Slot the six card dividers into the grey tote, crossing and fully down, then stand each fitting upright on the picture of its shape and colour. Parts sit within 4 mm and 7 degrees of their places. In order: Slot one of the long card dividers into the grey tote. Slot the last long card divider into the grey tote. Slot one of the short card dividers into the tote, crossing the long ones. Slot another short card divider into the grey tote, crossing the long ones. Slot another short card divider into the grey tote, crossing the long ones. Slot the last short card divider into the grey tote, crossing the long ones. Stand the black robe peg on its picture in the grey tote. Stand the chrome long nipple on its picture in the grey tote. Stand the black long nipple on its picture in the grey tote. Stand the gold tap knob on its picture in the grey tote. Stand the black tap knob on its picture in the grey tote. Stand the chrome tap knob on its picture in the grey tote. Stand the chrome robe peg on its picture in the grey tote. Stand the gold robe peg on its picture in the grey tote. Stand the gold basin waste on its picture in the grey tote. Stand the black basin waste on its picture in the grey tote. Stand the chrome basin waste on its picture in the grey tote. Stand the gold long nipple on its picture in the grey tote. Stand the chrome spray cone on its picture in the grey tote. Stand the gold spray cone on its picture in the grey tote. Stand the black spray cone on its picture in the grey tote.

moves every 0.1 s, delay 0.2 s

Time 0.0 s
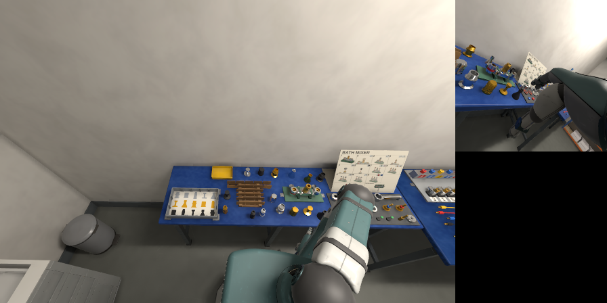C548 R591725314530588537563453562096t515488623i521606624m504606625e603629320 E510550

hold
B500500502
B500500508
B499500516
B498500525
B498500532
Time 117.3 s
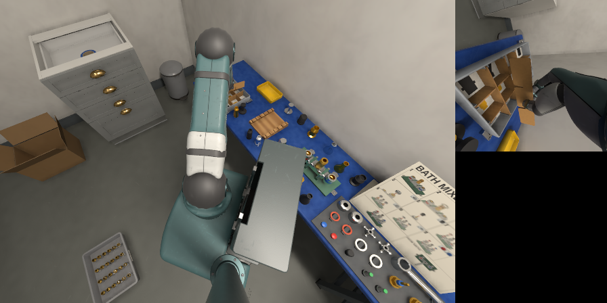C561 R506678460553577537443500582000t516541623i522555625m504555625e492565366 E429562

hold
hold
hold
hold
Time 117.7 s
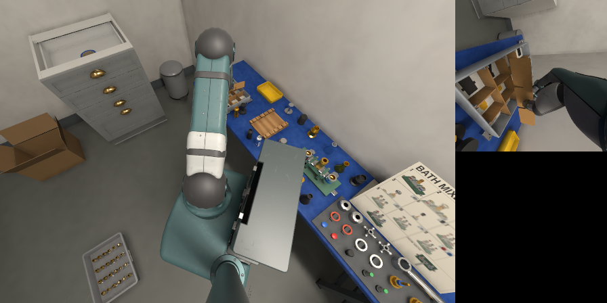C561 R506678460553577537443500582000t516541623i522555625m504555625e492565365 E429562

hold
R493500511501499500500 B500500500
R486500524502497499500
R480500536503496499500
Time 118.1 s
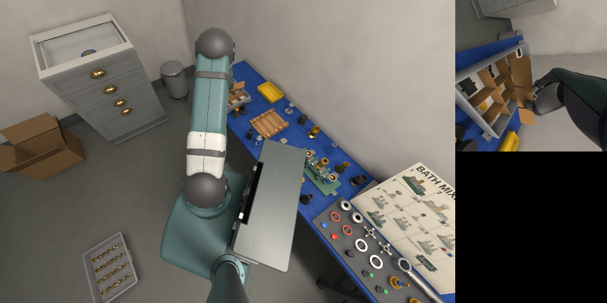C561 R506678460553577537443500582000t516541623i522555625m504555625e492565366 E429562

R475500542503495499500
R473501545504495499500
R473502544504495499500
R474505542504496499500
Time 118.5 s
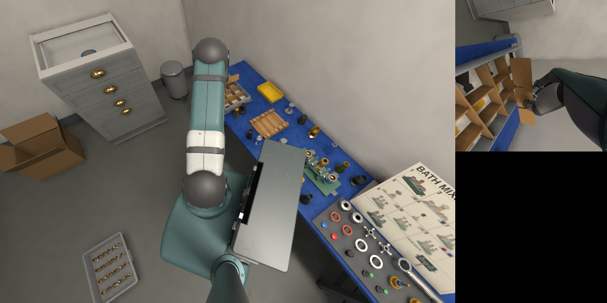C561 R497678476551574543438498578000t516541623i522555625m504555625e489572370 E429562

R476507539504496499500
R479513533504497500500
R482517527503497500500
R488519517
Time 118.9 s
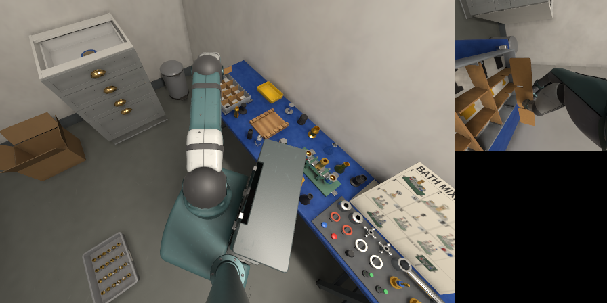C561 R488680494549571549433495574000t516541623i522555625m504555625e484588375 E429562

R494517508502499500500
R497511502
hold
R499500500
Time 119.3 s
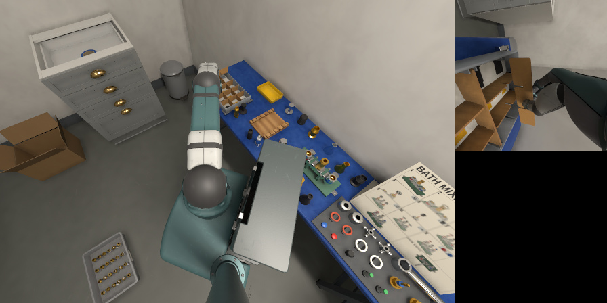C561 R484688500548570552432493573000t516541623i522555625m504555625e482604378 E429562

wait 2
R500501500500499499500
R501502499
R501504499
R500505500501500500500
